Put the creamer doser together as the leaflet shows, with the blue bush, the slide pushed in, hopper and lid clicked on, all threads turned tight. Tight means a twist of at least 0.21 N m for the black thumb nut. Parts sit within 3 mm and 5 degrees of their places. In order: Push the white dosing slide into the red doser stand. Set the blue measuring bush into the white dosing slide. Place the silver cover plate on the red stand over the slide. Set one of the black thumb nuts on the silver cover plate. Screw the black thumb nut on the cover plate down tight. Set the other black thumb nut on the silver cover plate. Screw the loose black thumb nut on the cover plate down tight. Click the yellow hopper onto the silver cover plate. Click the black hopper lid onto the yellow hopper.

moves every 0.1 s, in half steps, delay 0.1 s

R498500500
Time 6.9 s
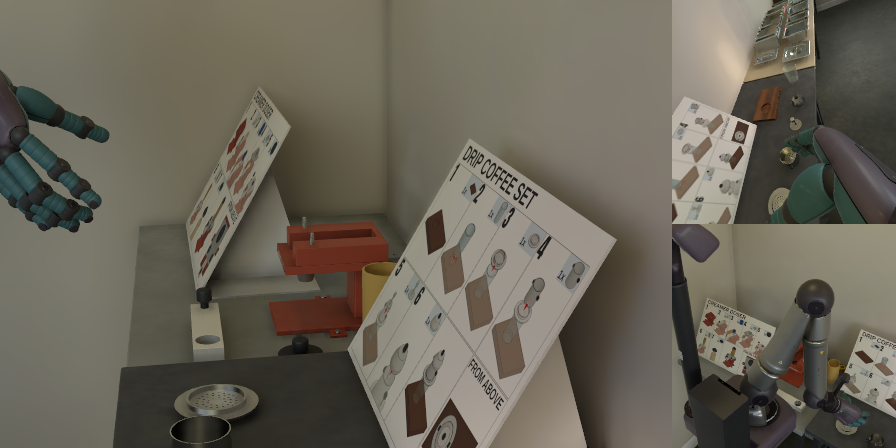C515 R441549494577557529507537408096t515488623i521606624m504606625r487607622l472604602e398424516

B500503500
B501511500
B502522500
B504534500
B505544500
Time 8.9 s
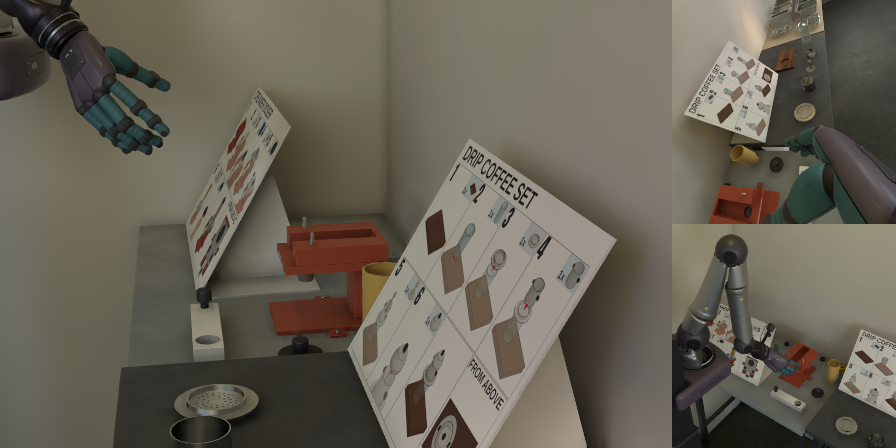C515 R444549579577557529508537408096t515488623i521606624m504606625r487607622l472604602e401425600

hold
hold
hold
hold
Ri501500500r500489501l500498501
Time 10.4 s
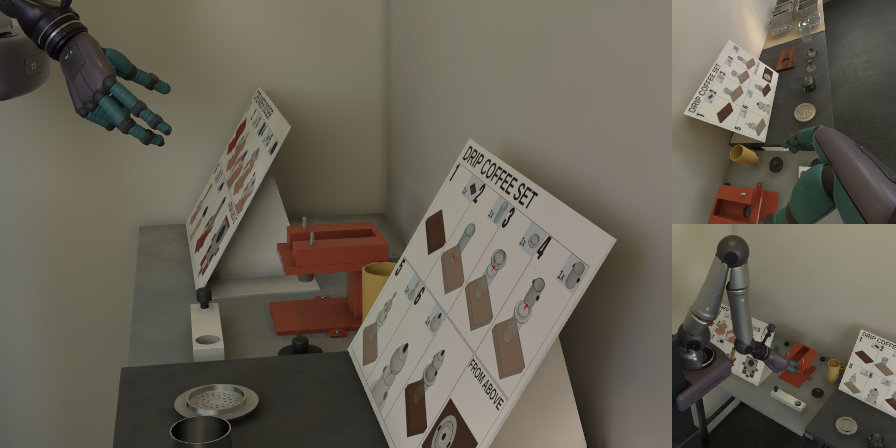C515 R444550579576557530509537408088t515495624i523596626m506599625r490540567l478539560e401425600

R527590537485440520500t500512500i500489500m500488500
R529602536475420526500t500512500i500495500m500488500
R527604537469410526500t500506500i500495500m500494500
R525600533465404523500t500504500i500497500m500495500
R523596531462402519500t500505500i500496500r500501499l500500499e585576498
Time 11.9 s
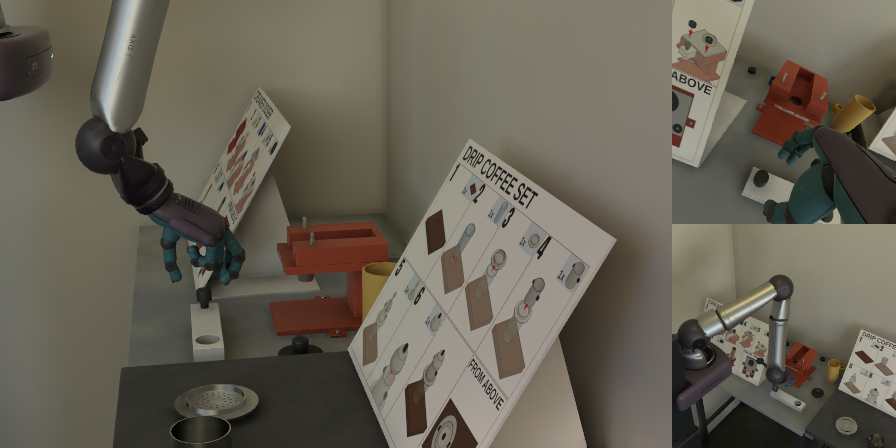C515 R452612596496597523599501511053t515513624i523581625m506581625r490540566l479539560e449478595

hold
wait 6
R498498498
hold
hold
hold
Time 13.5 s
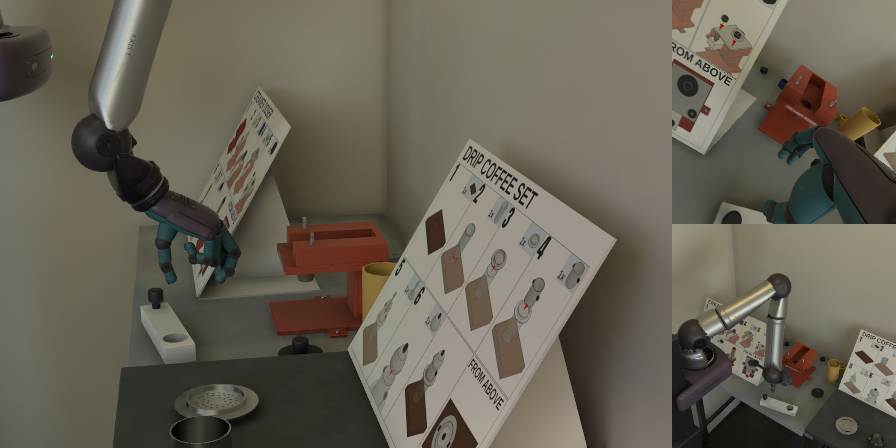C515 R449609597498599512598500520053t515513624i523581625m506581625r490540566l479539560e451479600

R403516544437472483500
R419544525447478485500
R447554507464484489500
R473542498481492495500
hold
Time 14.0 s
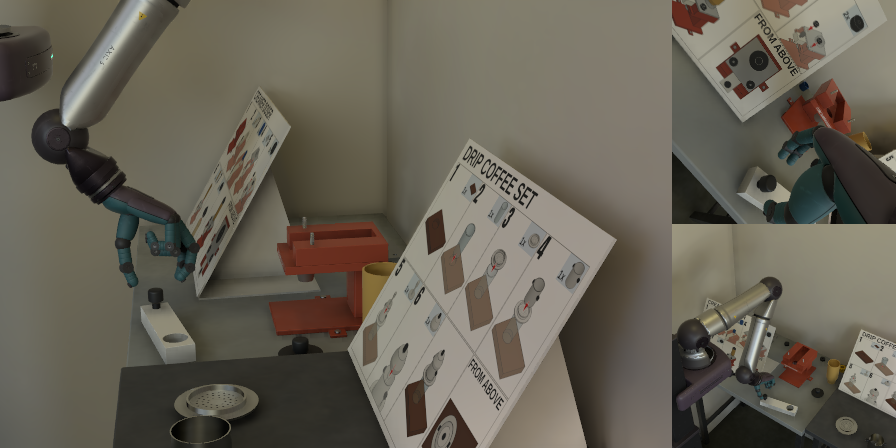C515 R435614602508597478594500534053t515513624i523581625m506581625r490540566l479539560e457492616

hold
hold
hold
R499514496
R501528492
R503540490
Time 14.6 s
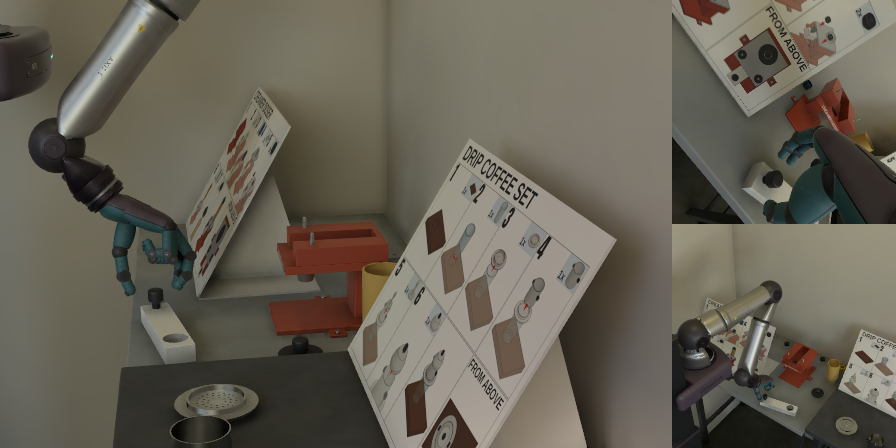C515 R435616602509597476594500535053t515513624i523581625m506581625r490540566l479539560e457497616

R505544489
R503544490
R503538490e499536496
R501526492e501526504
Re501514506
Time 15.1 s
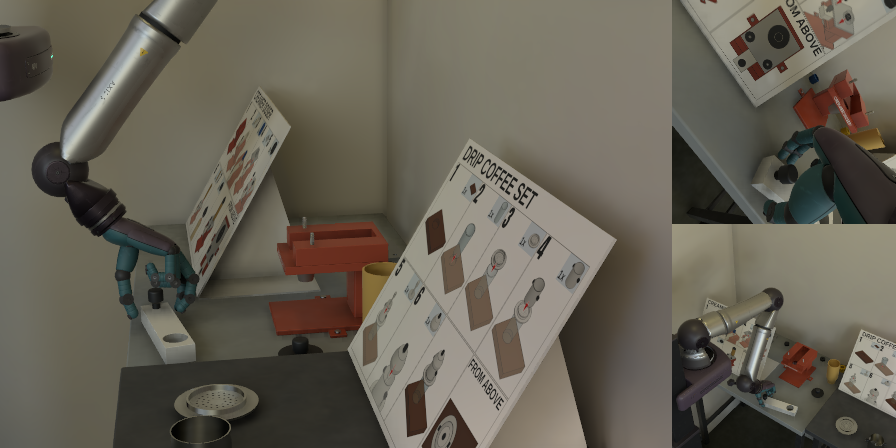C515 R436625600509597476594500535053t515513624i523581625m506581625r490540566l479539560e457505614

hold
hold
hold
R498498500t500506500i500495500m500495500
hold
R500496500i500495500
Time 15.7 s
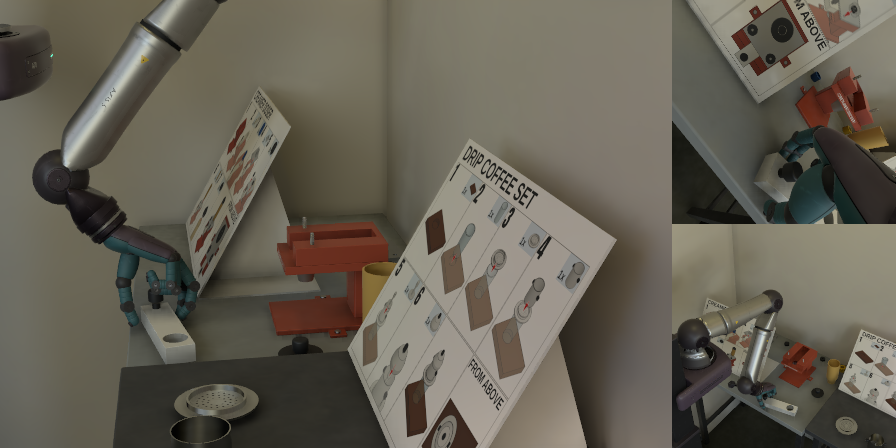C515 R436626599509597476594500535051t515514624i523580625m506580625r490540566l479539560e457507615

Rt500504500i500495500m500496500
Rt500504500i500495500m500496500
Ri500496500m500496500
Rt500499500i500501500m500496500
Rt500507498i500497499m500497499r500500499
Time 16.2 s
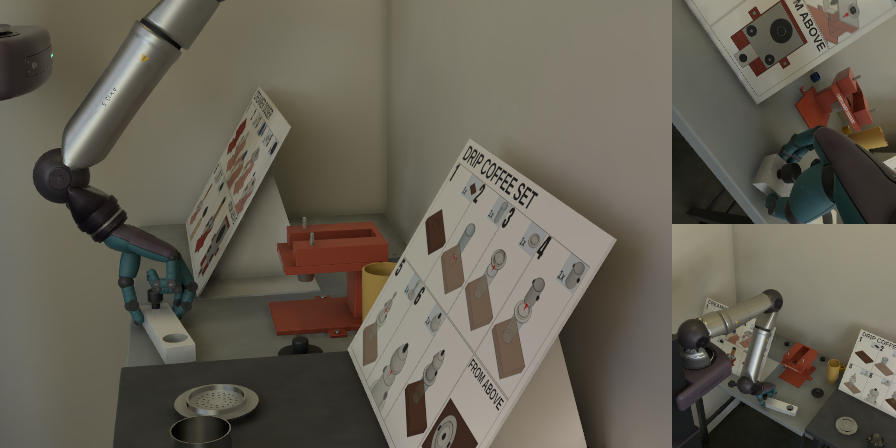C515 R436626599509597476594500535038t515519624i524573625m506572625r490540566l479539560e457506615

R498500498t502524494i499489498m500490497r500500497l500501498
Rt504538486i498481495m500484493l501500497
Rt504540484i498480494m499481492r500500497l501500497
R498498500t504540484i498478494m499480492r500500497l501501498
R498494500r500500497l501500498
R498486500r500500497l500500498
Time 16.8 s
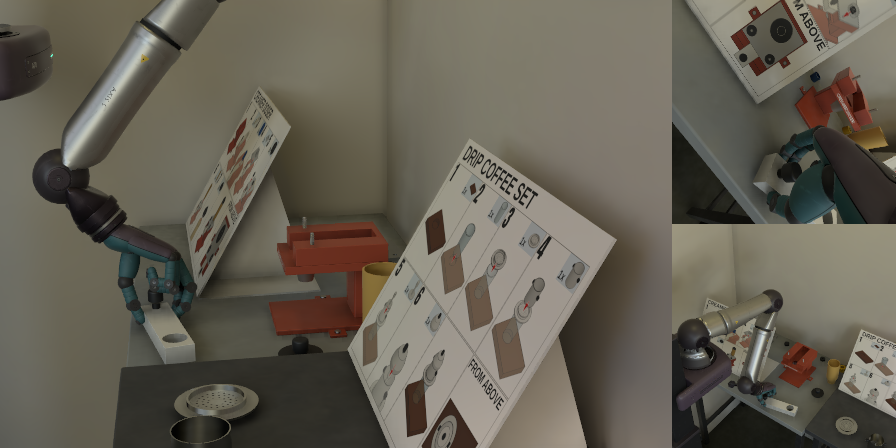C515 R436626599509597476594500535034t515523624i524571625m506572625r490540562l479540556e457507615

R498468500r500500497l500500498
R500446500500498500500
R506416499498484502500r500501497l500501498
R514390500499468504500
R529378502499450506500
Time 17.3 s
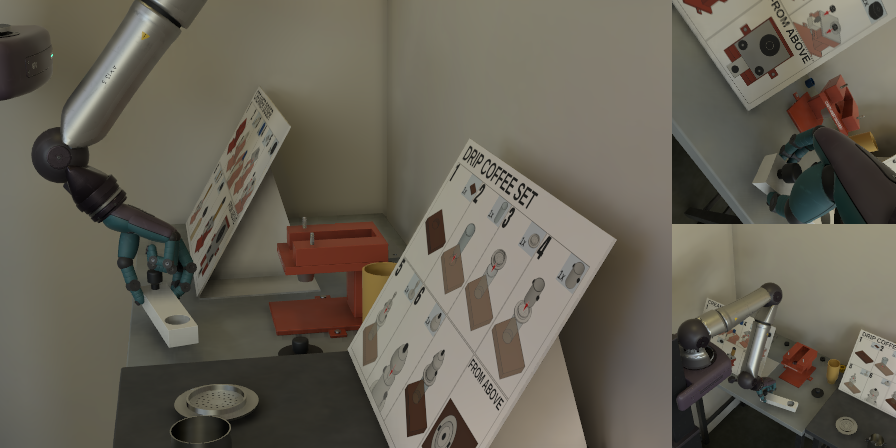C515 R436617599509597476592501539034t515523624i524571625m506571625r491541558l479540553e457499616

R539376505497436508500r499501499l500501499
R549386505495428509500
R557398504493424511500
R565410505493424509500r500502499e452394561
R573416504493424509500e454416559
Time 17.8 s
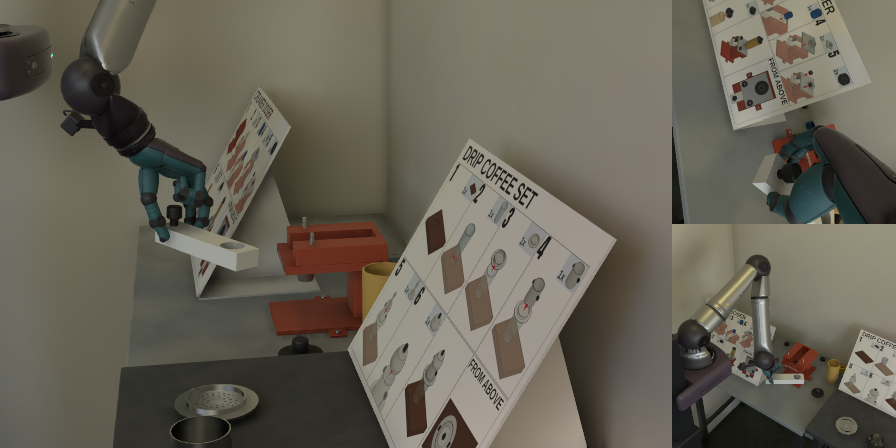C515 R446594601514597480565507576034t515523624i524571625m506571625r490542557l478541552e451471627

R579424505491424507500
R586430506491424507500
R594440509489426508500
R600454510489428506500
R594488509490436503500
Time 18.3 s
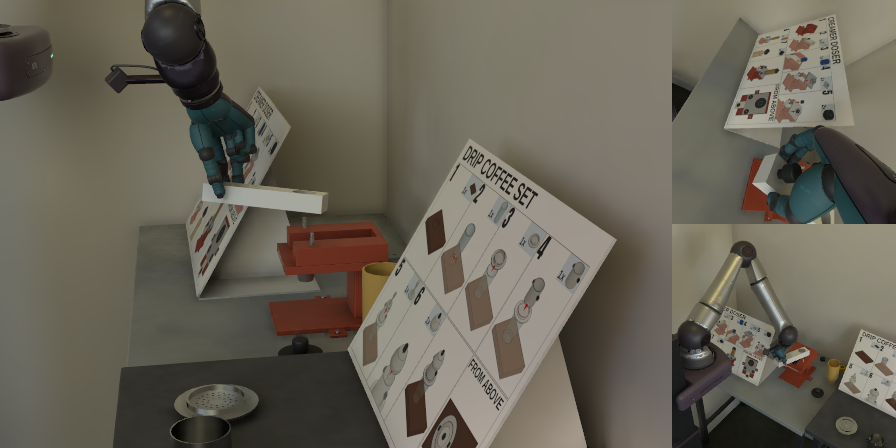C515 R464579602519597483517514598034t515523624i524571625m506571625r490543556l478542551e443458637

R580522507492444503500
R551546505496460501500
R529554502498476500500
R510540501498488498500
hold
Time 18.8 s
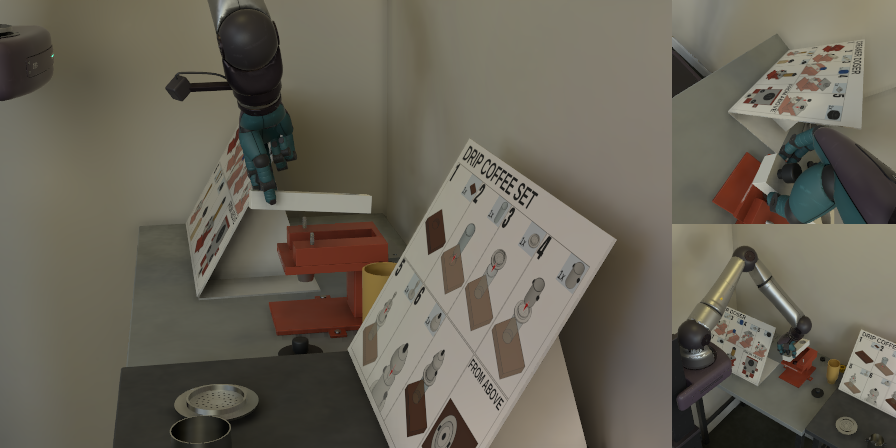C515 R477585604522596485485518597034t515523624i524571625m506571625r490543556l478542551e447465640

hold
hold
hold
R498502498499504506500
R498504498497506510500
R498506498497506510500t506540483i497479493l500500499
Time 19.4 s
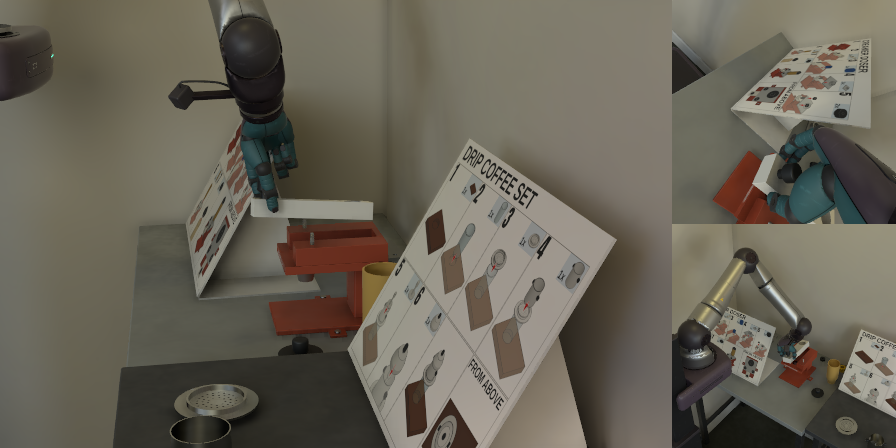C515 R477587604522596484484519597034t515523624i524571625m506571625r490543556l478542551e448467640

R498508498
R498510498
R498512498
R500510498502496500500
R500508498506494501500
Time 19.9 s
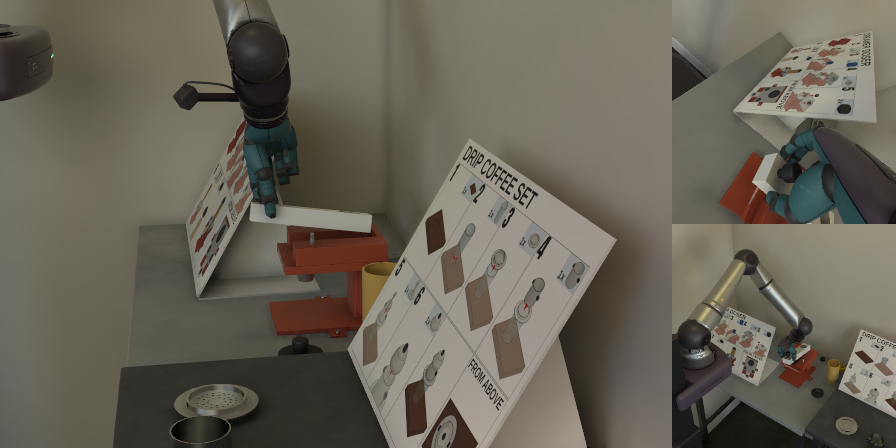C515 R477589603517597483486520597033t516523624i523571625m506571625r490543556l478542551e449470640

R499506496516496502500
R499506492525500503500
R499510490527502504500t503539484i498478493
R499516490527504502500
R499528494518506499500
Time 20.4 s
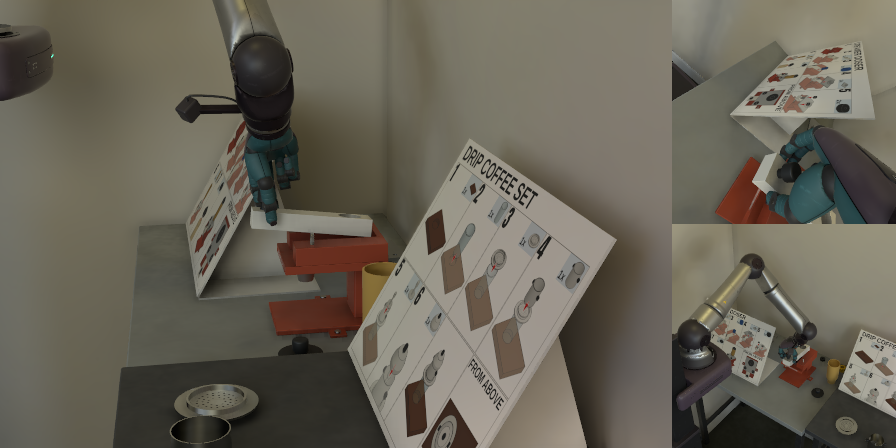C515 R477591603515599494484509598033t517523624i523571625m506571625r490543556l478542551e452473634

R497536496511506492500
R498544498506504483500
R496546499505502477500
R502540500503500479500
R508530501
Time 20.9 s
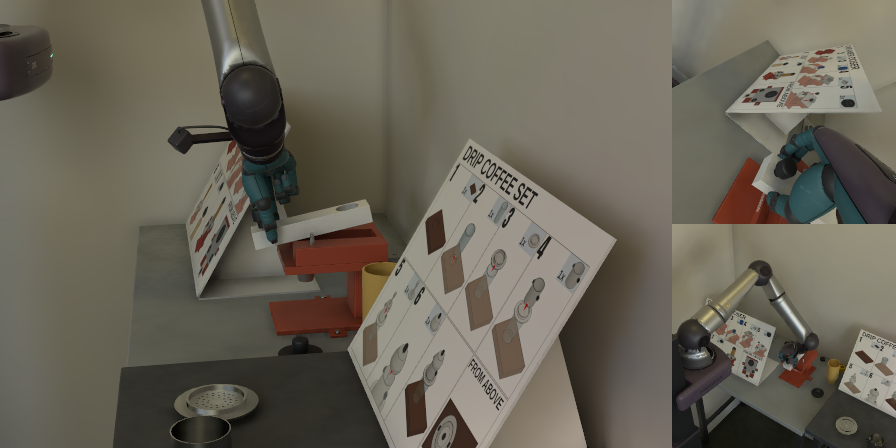C515 R477597603522598502487501599033t516523624i523571625m506571624r490543556l478542551e454478626

R510516501501500494500m499482494
hold
R506504499
hold
hold
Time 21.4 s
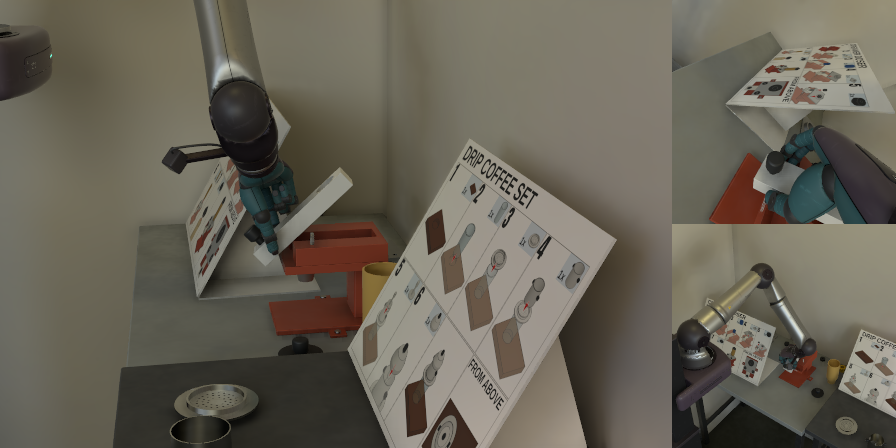C515 R478601603528596503487501599033t518523624i523572625m505571624r490543556l478542551e454480624

R506490499t500539484
R506476499e495486511
R506462497e493480511
R504456499
R498452498
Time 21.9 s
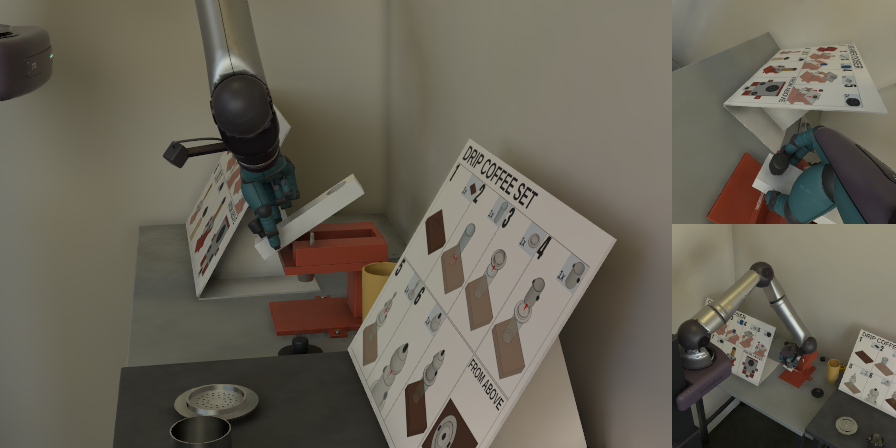C515 R479598603528596503487501599033t516523624i523572625m505571625r490543556l478542551e454478625

R496450501
R496450501
R498456500
R498468498
hold
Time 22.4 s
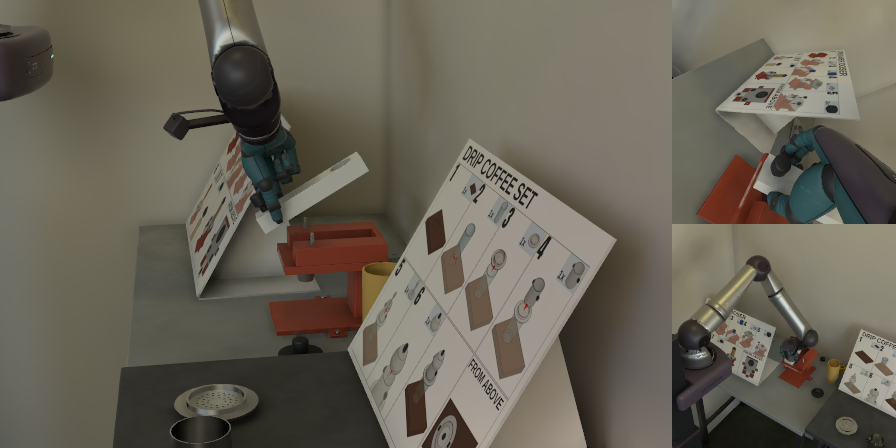C515 R479589603528596503487501599034t515523624i523572625m505572625r490543556l478542551e451471627

hold
hold
hold
R500498500497500508500
R500498502495500521500
R503500504490500530500
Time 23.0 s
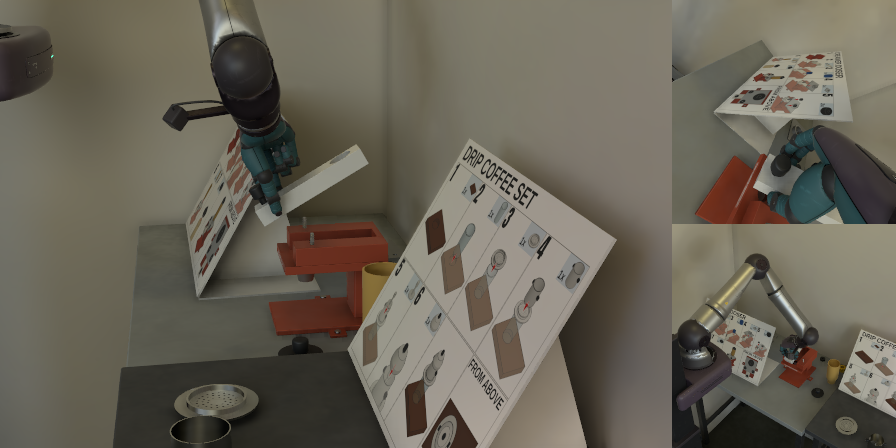C515 R479587603526596503487501599034t515523624i523572625m505572625r490543556l478542551e451470628

R503500504489500536500
R502500502487502538500
R502502502487502540500
R502502502487502540500
R503502504487500540500
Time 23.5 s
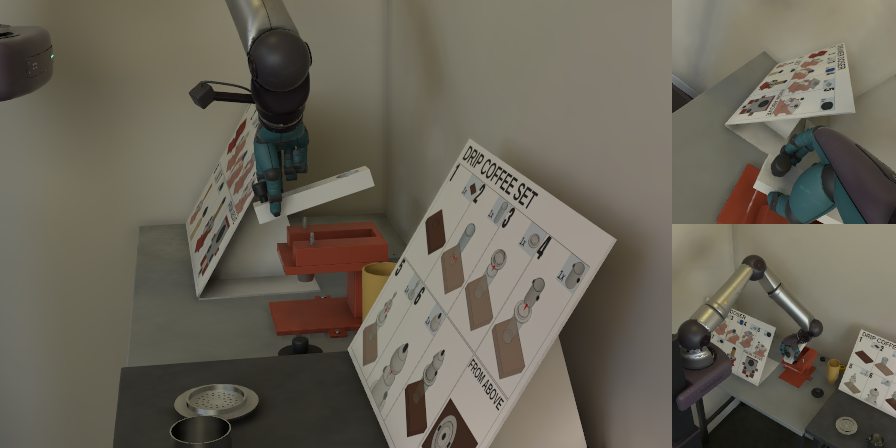C515 R478587603502600495487505599033t515523624i523572625m505572625r490543556l478542551e452474634

R503502504487500540500
R502504502487500540500
R502504502487502536500
R502504502488502532500
R500504500493500521500
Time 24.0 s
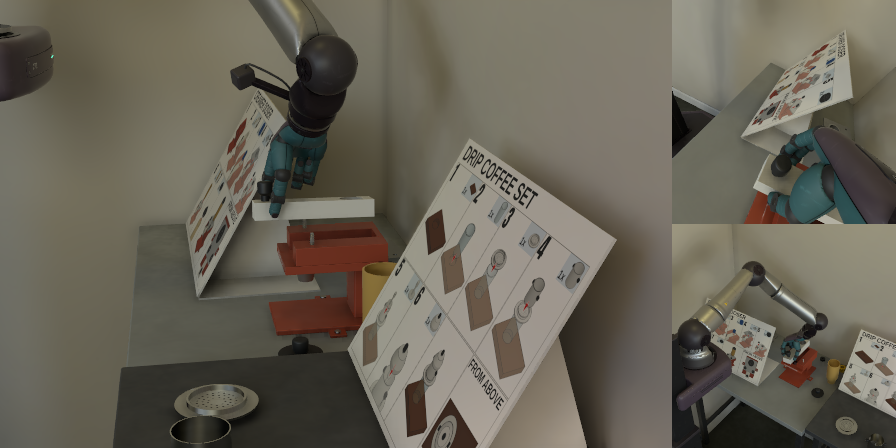C515 R478588604474596487485510598033t514523624i523572625m505572625r490543556l478542551e454484637

R500506500
R498510500499500504500
R498512500
R498512500502498500500
R500508498508494501500
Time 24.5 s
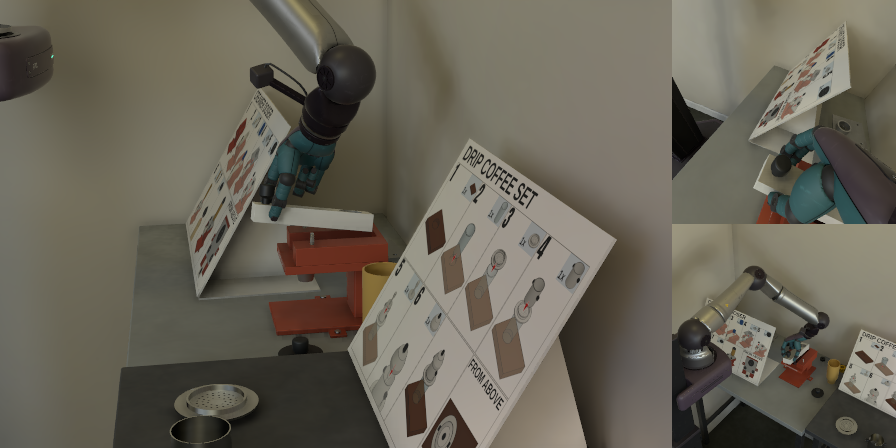C515 R478590604465592483485512598033t514523624i523571625m505572625r490543556l478542551e455488637

R499506496516496502500
R499506492525498503500
R499510490527502504500
R499518490527504502500
R499528494518506499500
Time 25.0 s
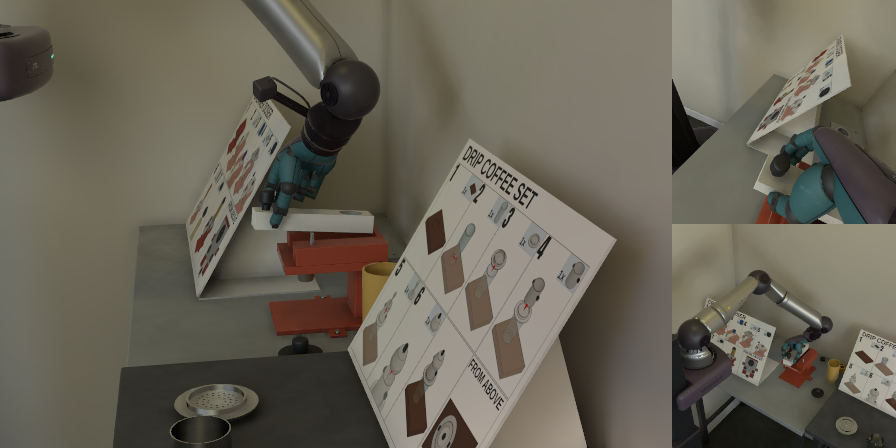C515 R478592603464593493483500598033t514523624i523571625m505572625r490543556l478542551e457492630

R497536496511506492500
R496542499506504483500
R498542500505502477500
R504538501503502479500
R508532503500500486500t506540483i497480494
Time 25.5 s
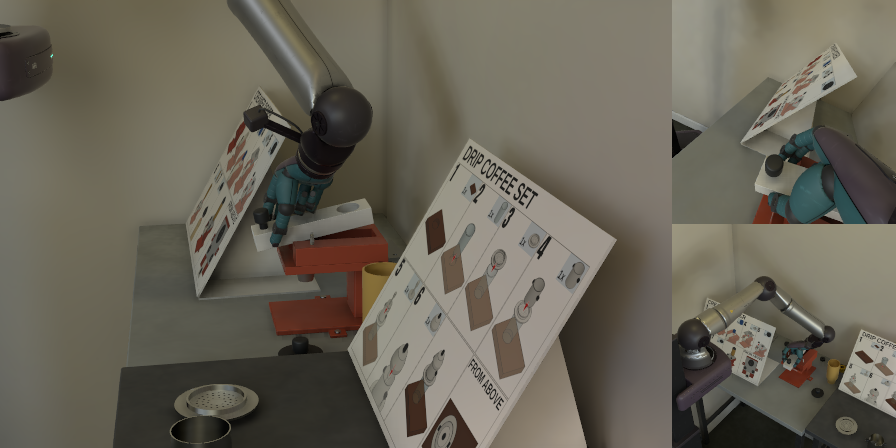C515 R478597603470595503485492599033t514523624i524571625m506572624r490543555l478541551e457495624

R510530503
hold
hold
hold
R508512503
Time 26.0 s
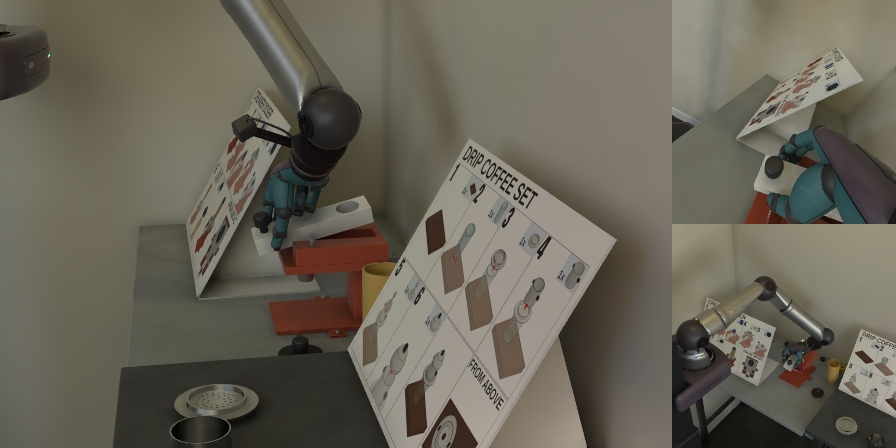C515 R479598603477597506484490598034t514522624i524570625m506572624r490543555l478541550e457495623

R502488502
R498460502t502539484i498478493m500480492
R498448500
R496446501
R496450501
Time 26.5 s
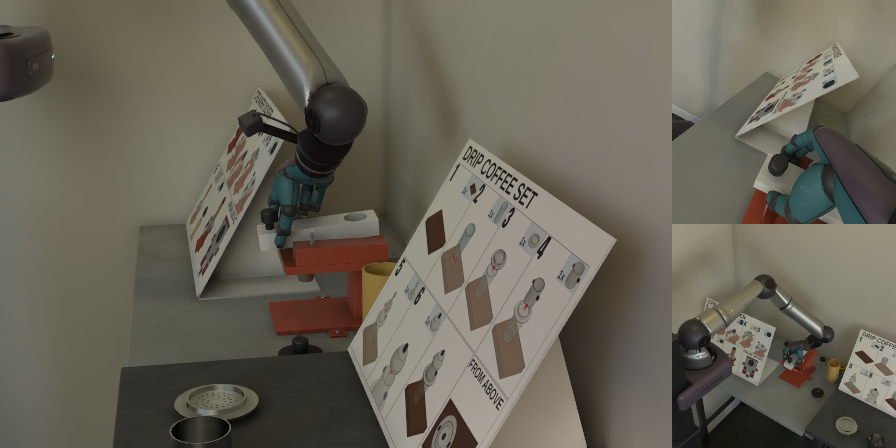C515 R480597603476597503484493599034t516523624i522572625m505572625r490543556l478542550e457493625

R498452500
R498458500
R498468500
hold
hold
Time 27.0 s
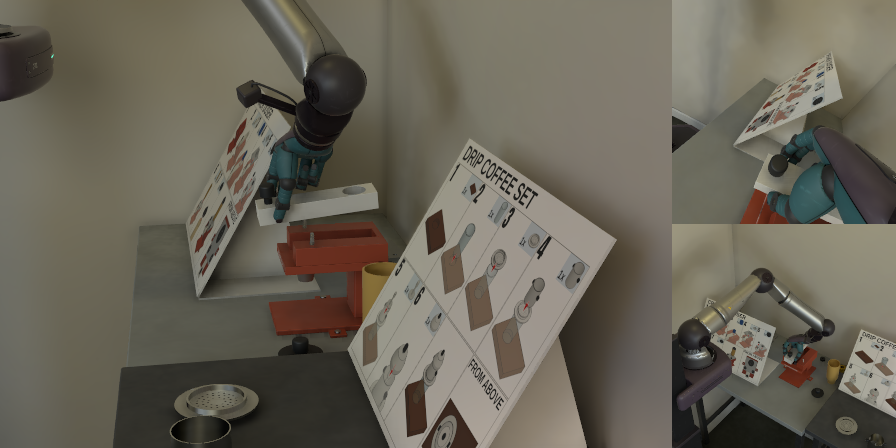C515 R480588603475597503485493599034t515523624i522572625m505572625r490543556l478542550e456486627

hold
hold
R498500500492502503500t502539485m500479492
R496502503483502508500
R497502505474502514500
R495504505468502517500
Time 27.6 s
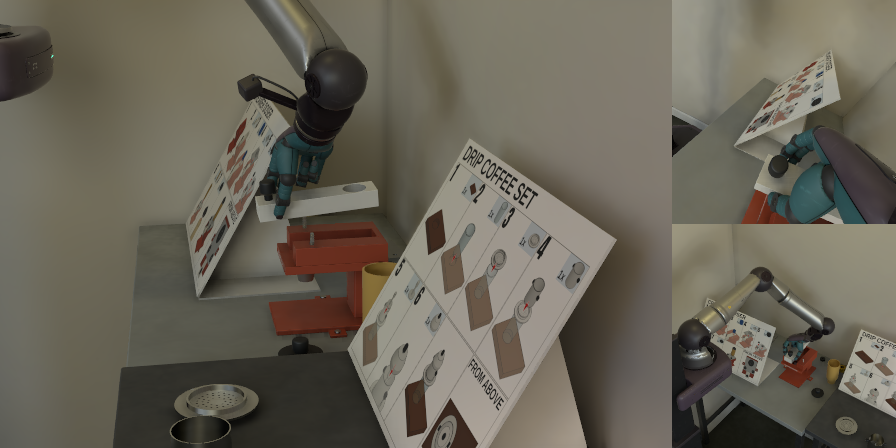C515 R480587603474596500485496599034t514523624i523571625m506572625r490543556l478542550e456486628

R495504505466502517500
R495504505466502517500t504540484i499480494m500479491
R495502505468500517500
R497504505472500514500
R496506503479500509500
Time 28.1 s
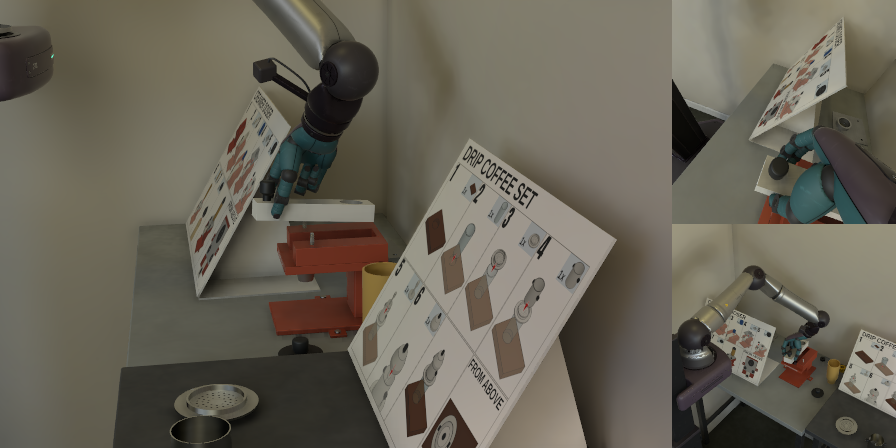C515 R478588603462590480486516598034t512523624i524570625m507572625r490543556l478542550e455488638

R498508502t507540484
R498510500
R498512498500500500500
R498510498504496499500
R498508498508494501500
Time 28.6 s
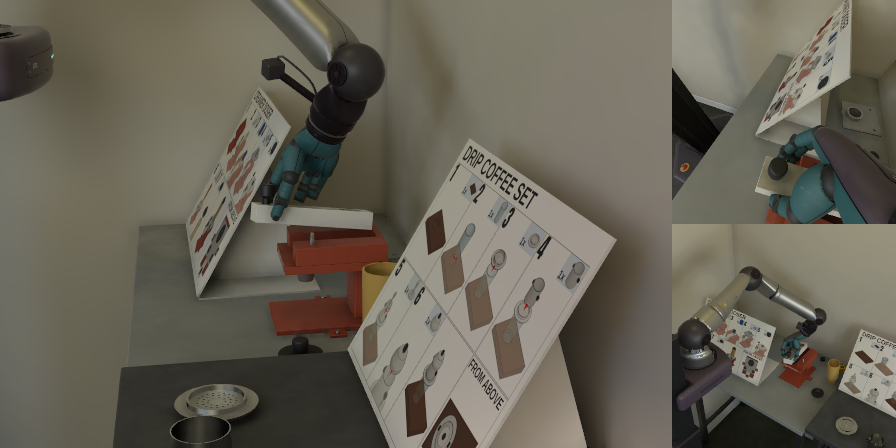C515 R478590604458586471485524596034t512523624i524570625m507572625r490543556l478542550e455491642

R499506496516496502500t508540484
R499506494523500503500
R499510492527504504500
R499516492527504504500
R497528494520506499500
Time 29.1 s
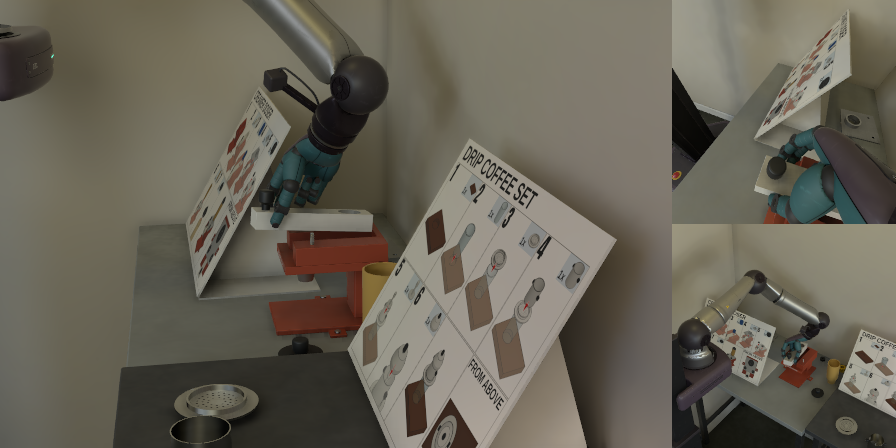C515 R478592603457588480483514598034t513522624i524570625m507572625r490543556l478542550e456494636

R497536496511506492500
R498542498506504483500
R498544498503502477500
R502542500501500480500m498481493
R508540501
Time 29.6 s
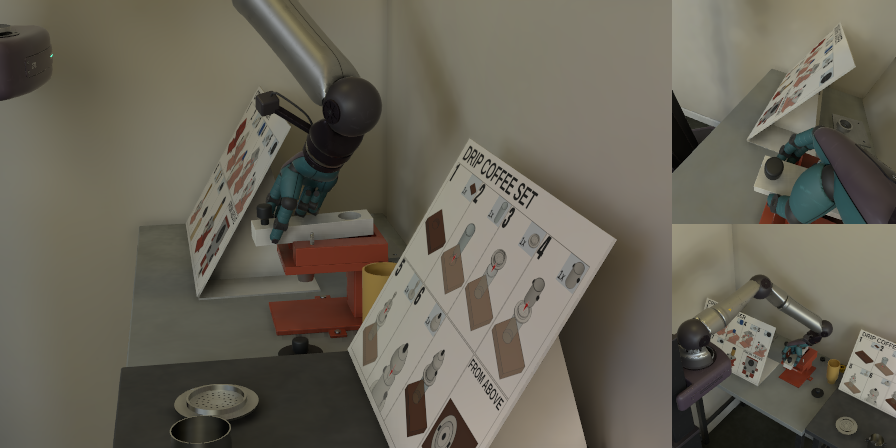C515 R478597603463592491486504599034t514522624i525569625m508571624r490543555l478541550e457496630

R510538501497500494500
hold
hold
hold
hold
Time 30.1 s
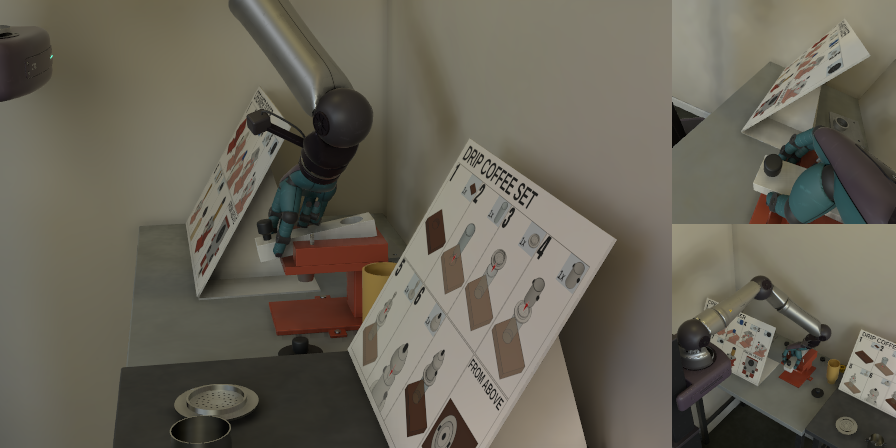C515 R480602603469595492486503599034t516522624i524571625m507571624r490543555l478542550e457497629

hold
R502488500
R500474500t503540484i498479494
R500460500
R500452500
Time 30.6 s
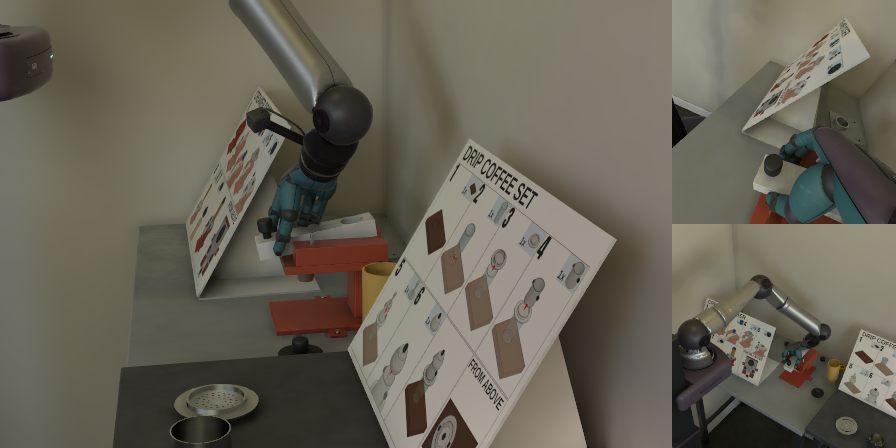C515 R480601603470595491486505599034t516522624i524571625m506572624r490543555l478542550e457496630

R500448500
R498450500
R498452498
R498458498
R498468498
